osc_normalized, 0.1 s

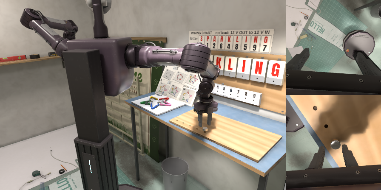R 179 -510 68, 0 0 -100, 61 -79 0, 40. L 327 462 332, 0 0 -100, 0 -100 0, 110. Base. Camera -777 -601 571, 86 40 -33, 40 -91 -5

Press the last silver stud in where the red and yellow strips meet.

[0.011, -0.006, -0.043, 0.000, 0.000, 0.000, 0.28, 0.000, 0.000, 0.000, 0.000, 0.000, 0.000, -1.00, 0.000, 0.000, 0.000]
